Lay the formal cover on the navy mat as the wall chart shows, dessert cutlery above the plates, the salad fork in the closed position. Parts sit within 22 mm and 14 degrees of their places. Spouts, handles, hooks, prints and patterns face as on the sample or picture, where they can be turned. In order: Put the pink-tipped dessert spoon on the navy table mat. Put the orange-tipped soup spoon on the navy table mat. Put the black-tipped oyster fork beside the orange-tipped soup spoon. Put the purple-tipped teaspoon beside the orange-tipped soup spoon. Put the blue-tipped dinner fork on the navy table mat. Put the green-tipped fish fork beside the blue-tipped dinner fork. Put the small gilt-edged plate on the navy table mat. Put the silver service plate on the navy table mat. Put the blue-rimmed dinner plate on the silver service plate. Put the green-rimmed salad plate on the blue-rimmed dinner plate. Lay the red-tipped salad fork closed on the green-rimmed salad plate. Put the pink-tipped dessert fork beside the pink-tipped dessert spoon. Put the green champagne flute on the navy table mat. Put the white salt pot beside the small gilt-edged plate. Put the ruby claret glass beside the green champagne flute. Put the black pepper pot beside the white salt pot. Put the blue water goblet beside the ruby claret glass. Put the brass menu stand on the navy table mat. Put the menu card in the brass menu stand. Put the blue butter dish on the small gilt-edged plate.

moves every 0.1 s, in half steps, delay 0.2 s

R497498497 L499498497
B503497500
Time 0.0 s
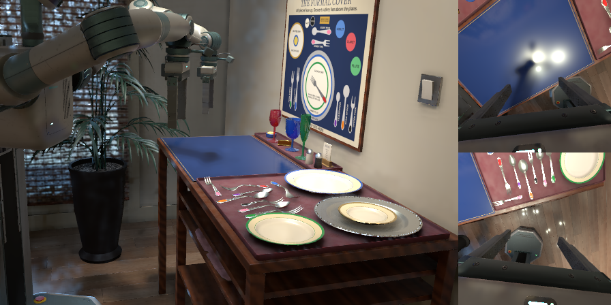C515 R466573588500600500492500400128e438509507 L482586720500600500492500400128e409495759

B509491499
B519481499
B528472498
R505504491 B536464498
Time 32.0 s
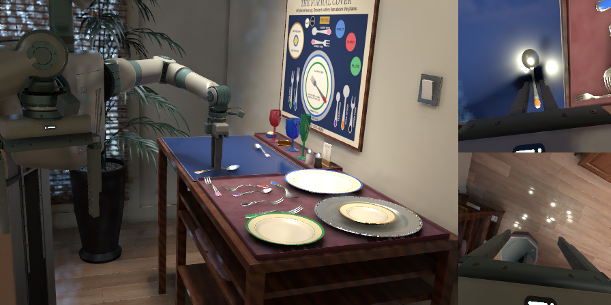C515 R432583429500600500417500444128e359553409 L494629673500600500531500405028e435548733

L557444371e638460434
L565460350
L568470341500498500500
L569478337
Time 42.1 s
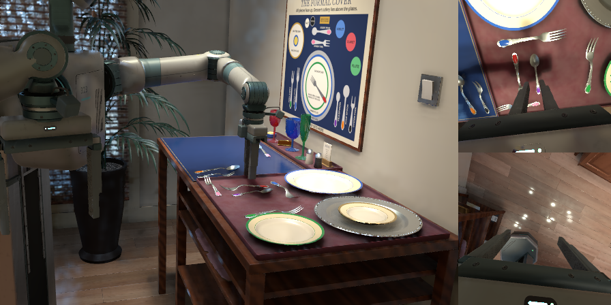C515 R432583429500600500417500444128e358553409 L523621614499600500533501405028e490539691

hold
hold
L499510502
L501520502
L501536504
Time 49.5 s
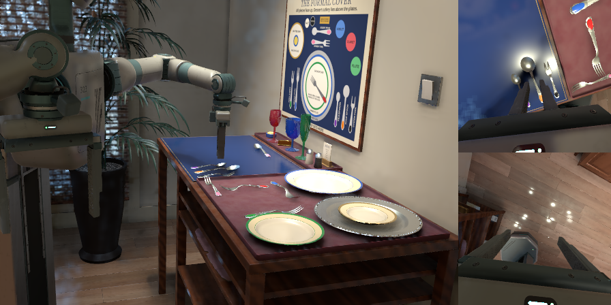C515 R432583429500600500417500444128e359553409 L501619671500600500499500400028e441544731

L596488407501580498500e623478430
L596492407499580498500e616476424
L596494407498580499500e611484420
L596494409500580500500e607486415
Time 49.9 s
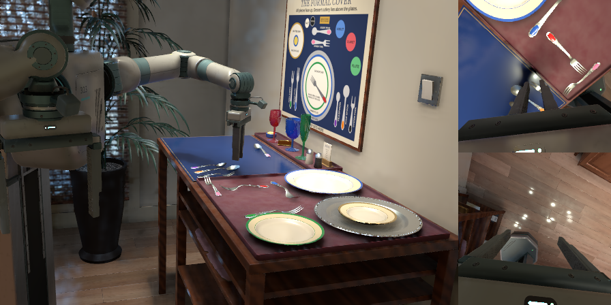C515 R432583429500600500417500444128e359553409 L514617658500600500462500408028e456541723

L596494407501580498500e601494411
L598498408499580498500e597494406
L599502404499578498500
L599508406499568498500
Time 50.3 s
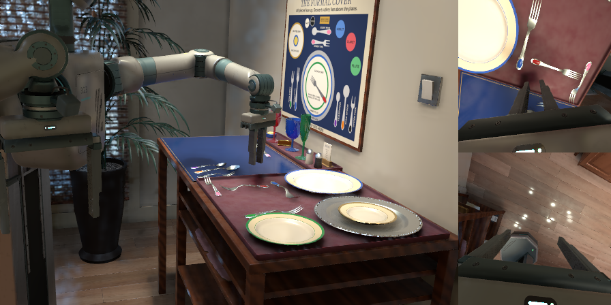C515 R432583429500600500417500444128e359553409 L532617642499600500422500437028e478538706

L593514411501554498500
L578520427501536498500
L555526449
L531524472
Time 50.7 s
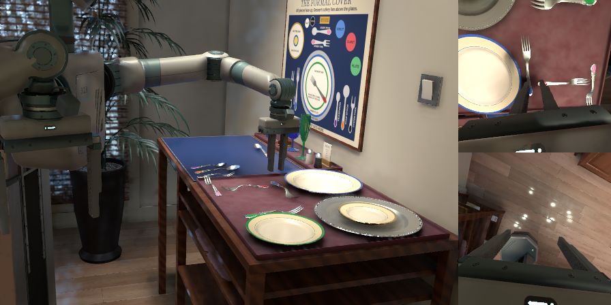C515 R432583429500600500417500444128e359553409 L547618627499600500406499465028e491540690

L514516487499504498500
hold
hold
hold
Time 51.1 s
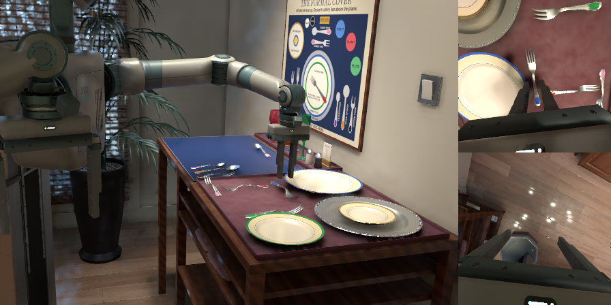C515 R432583429500600500417500444128e359553409 L551622623500600500405500469028e494542685

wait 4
L499498504
hold
hold
L496508505500500500492
L496520505
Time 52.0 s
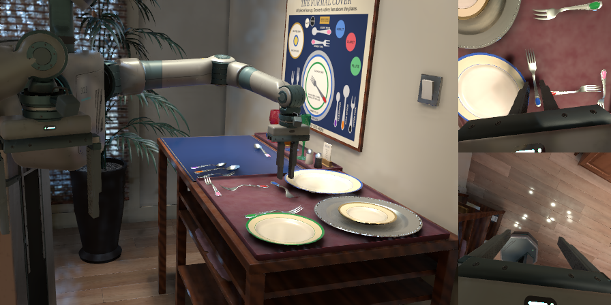C515 R432583429500600500417500444128e359553409 L551622623500600500405500469028e494542686

L496536505
L497546503e504518495
L497546503
L497542503
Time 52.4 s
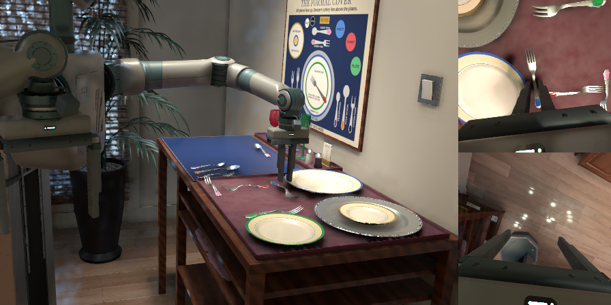C515 R432583429500600500417500444128e359553409 L551626624500600500405500469020e494544686

L499530502
L499522502
hold
hold
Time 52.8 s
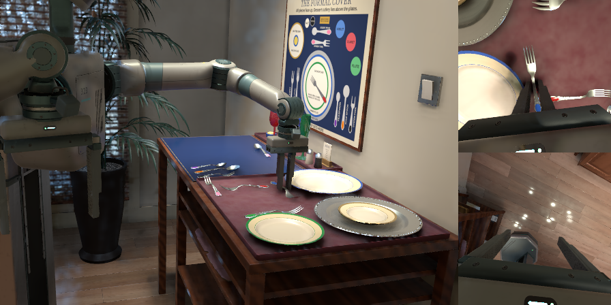C515 R432583429500600500417500444128e359554409 L551632624500600500405500469020e494546685

hold
hold
L498498501500500500480
hold
hold
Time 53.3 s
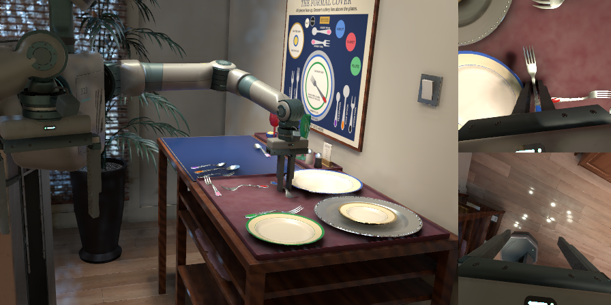C515 R432583429500600500417500444128e359554409 L551633624500600500405500469020e494547685

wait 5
L498496501
L498484501
L496470507
L484454527
L469446555500496500500
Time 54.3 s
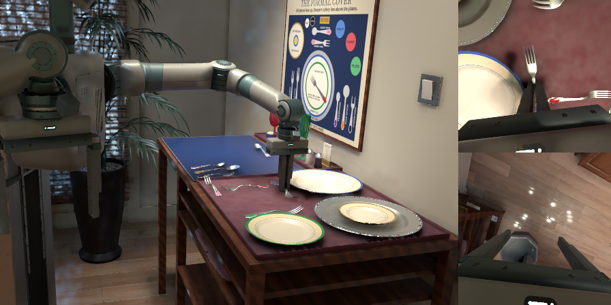C515 R432583429500600500417500444128e359554409 L551632624500600500405500469008e494546685

L448446593500490500500
L430454623500482500500e418480607
L418464643500472500500e401480617
L412474651499464502500
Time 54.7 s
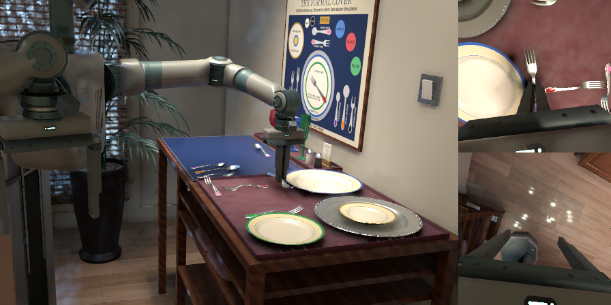C515 R432583429500600500417500444128e359554409 L546624633501600500406501467008e486542697

L411482653499456502500
L409486654499450502500
L410490657499446502500
L408492656499444502500
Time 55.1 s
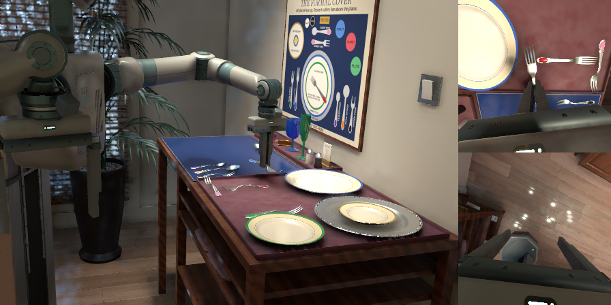C515 R432583429500600500417500444128e359553409 L533620657501600500414501449008e467541716

L408494656499442502500
L408496656502442501500
L410496657502442501500
L410498655502442501500
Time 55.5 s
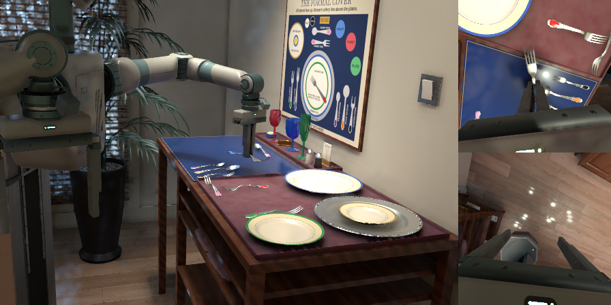C515 R432583429500600500417500444128e359553409 L519619681500600499434500425008e444545729

L409500654499442502500
L409502654500442500500
L410502657502442501500
Re504500501 L410502657502442501500e383524514
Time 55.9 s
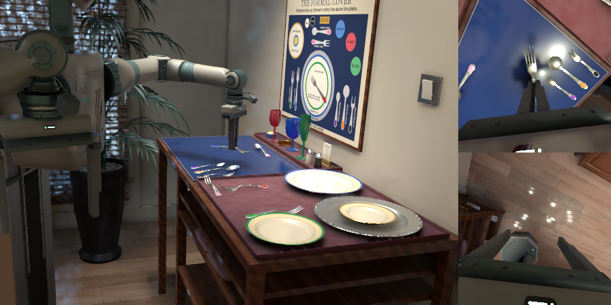C515 R432583429500600500417500444128e359553409 L505619706500600499461499408008e422548736

L410502657502444501500
L410506655500444500500
L409510654502444501500
L409512654502446501500e426520497
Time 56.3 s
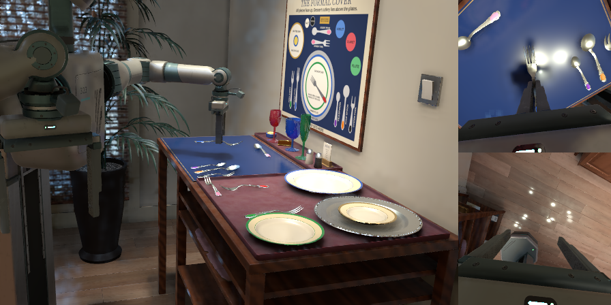C515 R432583429500600500417500444128e359553409 L493620728500600500488500401008e408551738

L409516654502454501500
L412520651502462501500
L417530638502472501500
L429534621502480501500
